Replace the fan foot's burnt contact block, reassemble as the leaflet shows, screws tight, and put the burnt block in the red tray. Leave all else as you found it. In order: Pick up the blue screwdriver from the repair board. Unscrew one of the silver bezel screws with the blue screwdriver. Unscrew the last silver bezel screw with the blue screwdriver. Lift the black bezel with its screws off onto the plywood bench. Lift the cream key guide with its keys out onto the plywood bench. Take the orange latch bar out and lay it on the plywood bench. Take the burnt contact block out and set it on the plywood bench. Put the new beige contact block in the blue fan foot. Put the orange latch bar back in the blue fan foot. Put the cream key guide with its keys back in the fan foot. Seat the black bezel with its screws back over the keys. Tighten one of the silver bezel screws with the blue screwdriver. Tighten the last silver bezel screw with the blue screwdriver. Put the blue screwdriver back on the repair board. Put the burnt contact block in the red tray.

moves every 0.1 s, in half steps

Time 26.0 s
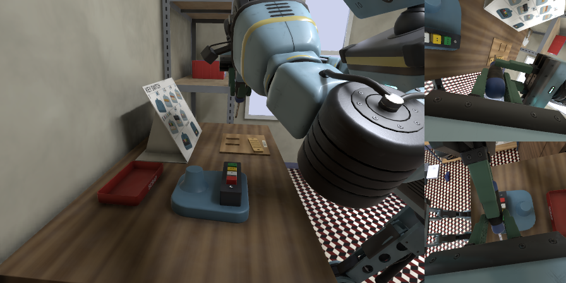C518 R522528421500579438400500500031e563507516 L522524419500566575500425566029e540525312

hold
hold
R500500498500500500527
hold
hold
hold
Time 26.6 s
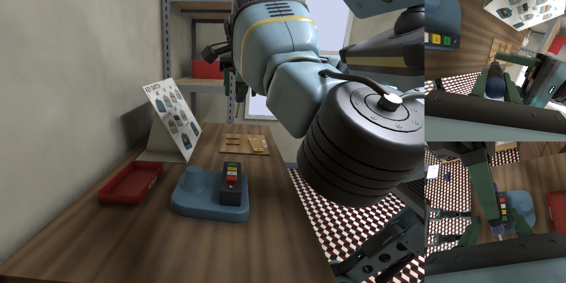C518 R522528420500579438400500500058e563507516 L522524419500566575500425566029e540525312

hold
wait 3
R500486512
R499470526
R497460544502500500500
R494466558506500500500 L500500500496504500500
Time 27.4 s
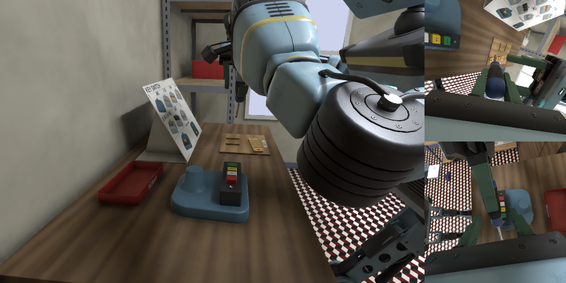C518 R522522426500579439400500500058e565505518 L522524419500566575500425566029e540525312

R482498573518502500500 L500502504480522509500
R472538585528504497500 L502506508462540519500
R466562591534504497500 L500506510455550523500
R464566591536504497500e506496506 L498504508453552525500
R464566589536504499500 L498504504453552525500
